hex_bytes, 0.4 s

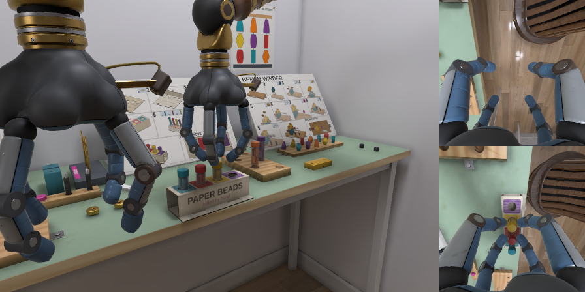R -9 173 592, 0 100 0, -19 0 -98, 40, tips 0 -30 179, 29 0 178, 0 29 178, -29 0 178. L -162 155 296, 0 100 0, 98 0 -18, 99, tips 0 60 179, 60 0 178, 0 -60 179, -60 0 179. Base. Camera 283, -1 25 97, 100 2 0

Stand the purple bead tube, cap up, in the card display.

95843F719800800800C908008008008008008008008008008008008008038027FF8008008007DA800800800800800800800800800800800800800800800
